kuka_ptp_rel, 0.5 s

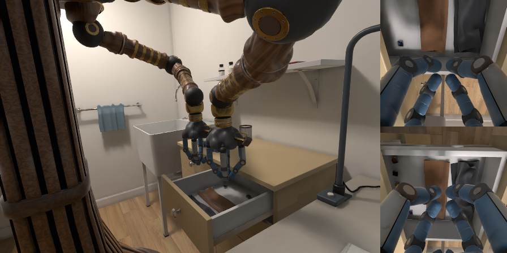R joints 71 69 -129 127 47 -75 -66, 427 -267 188, 3 0 -100, -70 71 -2, 18, tips 0 -19 179, 19 0 179, 0 19 179, -19 0 179. L joints 10 75 -122 110 -118 67 -25, 427 -80 189, 2 0 -100, -71 -70 -2, 18, tips 0 19 179, 19 0 178, 0 -18 179, -18 0 178. Torso joints 463. Base. Camera 0 -781 494, 48 86 -18, 86 -50 -7

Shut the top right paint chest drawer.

R: PTP_REL {A1 0.10, A2 0.56, A3 0.59, A4 0.81, A5 0.65, A6 -0.45, A7 0.11}
R: GRIP(17.9)
L: PTP_REL {A1 0.15, A2 0.47, A3 0.52, A4 1.14, A5 -0.18, A6 0.79, A7 0.72}
L: GRIP(17.9)
